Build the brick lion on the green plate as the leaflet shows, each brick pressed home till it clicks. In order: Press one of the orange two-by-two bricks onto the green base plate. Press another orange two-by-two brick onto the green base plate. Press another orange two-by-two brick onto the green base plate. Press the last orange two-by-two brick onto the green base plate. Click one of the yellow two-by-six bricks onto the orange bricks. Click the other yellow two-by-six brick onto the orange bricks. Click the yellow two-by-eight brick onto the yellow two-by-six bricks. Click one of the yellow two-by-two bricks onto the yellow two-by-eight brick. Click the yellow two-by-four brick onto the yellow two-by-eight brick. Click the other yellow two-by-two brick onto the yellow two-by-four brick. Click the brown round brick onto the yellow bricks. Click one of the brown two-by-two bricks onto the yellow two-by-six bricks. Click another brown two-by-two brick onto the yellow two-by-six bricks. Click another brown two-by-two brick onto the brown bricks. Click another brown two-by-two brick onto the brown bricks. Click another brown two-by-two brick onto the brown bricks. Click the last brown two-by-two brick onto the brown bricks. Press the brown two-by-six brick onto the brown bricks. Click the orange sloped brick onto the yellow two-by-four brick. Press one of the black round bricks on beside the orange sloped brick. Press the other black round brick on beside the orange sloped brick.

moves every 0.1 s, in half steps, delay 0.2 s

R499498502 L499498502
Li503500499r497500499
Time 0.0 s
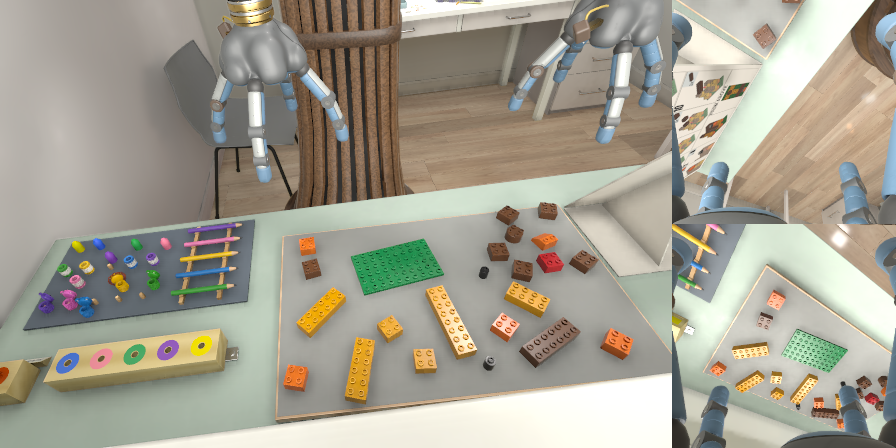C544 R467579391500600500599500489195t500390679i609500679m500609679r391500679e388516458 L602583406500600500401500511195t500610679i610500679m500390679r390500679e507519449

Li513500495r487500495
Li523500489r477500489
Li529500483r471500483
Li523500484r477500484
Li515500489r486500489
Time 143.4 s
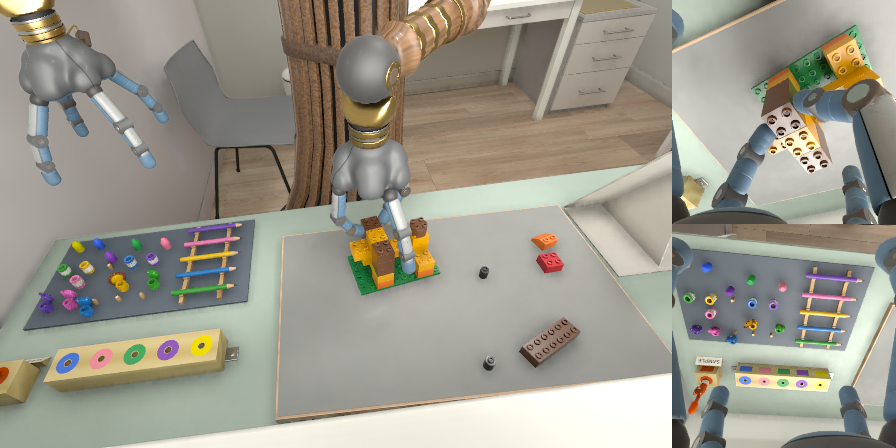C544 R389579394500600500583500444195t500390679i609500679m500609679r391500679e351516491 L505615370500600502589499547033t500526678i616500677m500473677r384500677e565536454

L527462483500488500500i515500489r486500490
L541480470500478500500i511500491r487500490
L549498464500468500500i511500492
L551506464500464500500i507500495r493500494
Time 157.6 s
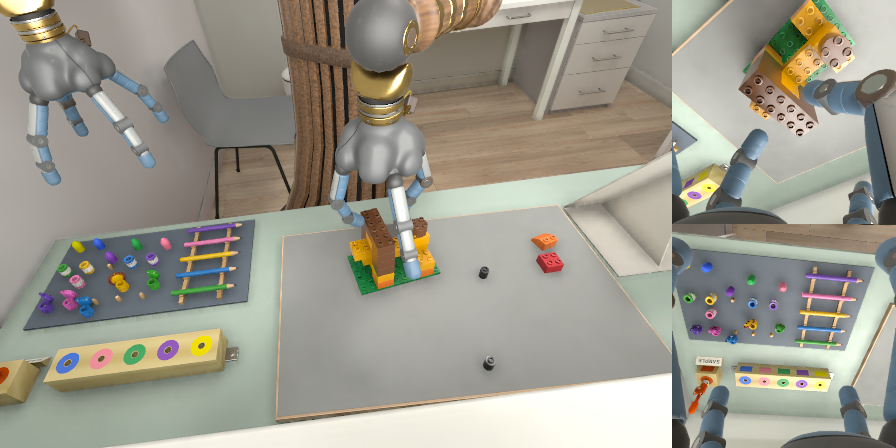C544 R389579394500600500583500444195t500390679i609500679m500609679r391500679e351516490 L512602363500600500597500526055t500537679i644500660m500463679r362500665e571533451

L595526514500494500500i501500499r495500496
L593532515r495500496e541474530
L593532515500496500500r496500496
L593532515500496500500r497500497
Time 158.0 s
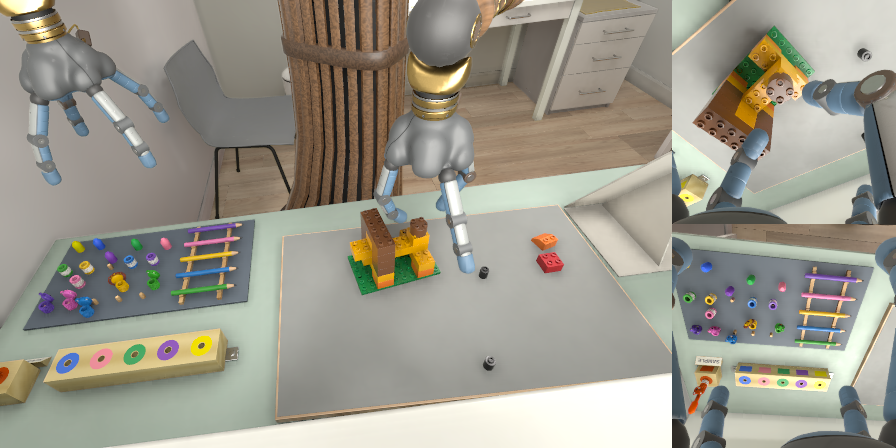C544 R390579394500600500583500444195t500390679i609500679m500609679r391500679e351516491 L529605365500600500596500528054t500537679i645500659m500463679r358500662e578529457

L593532515500496500500
L595532514500494500500
L595530514
L593530515498496500500
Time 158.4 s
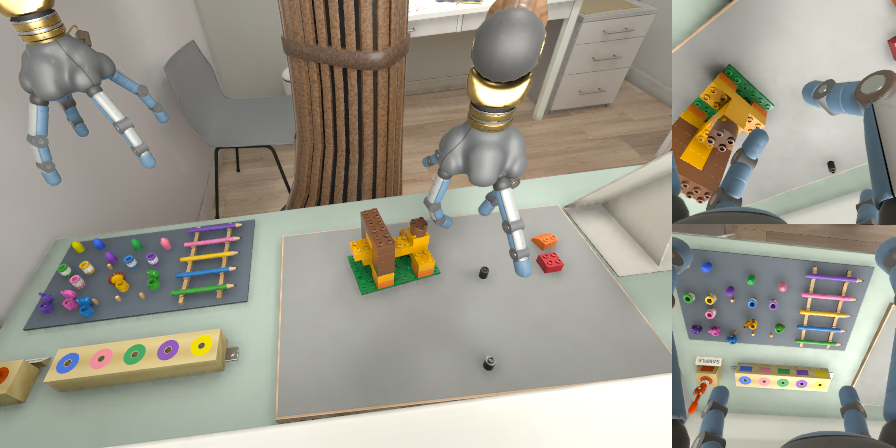C544 R389579394500600500583500444195t500390679i609500679m500609679r391500679e351516490 L549613368500600501595500531054t500537679i645500659m500463679r355500658e586524464

L593530515498496498500
L593532515500494498500
L591532515
L587530515500496500500
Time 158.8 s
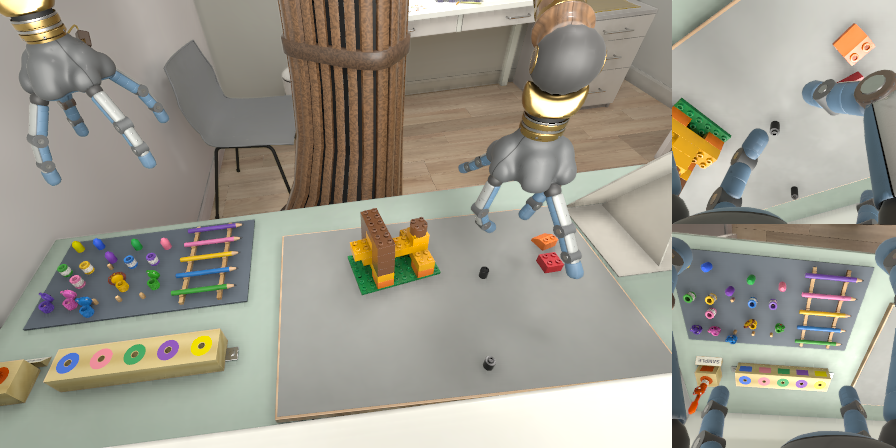C544 R390579394500600500583500444195t500390679i609500679m500609679r391500679e351516491 L570620370500600500594500534054t500537679i645500659m500463679r354500658e590520468

L568524511
L544518508
L522510505
hold
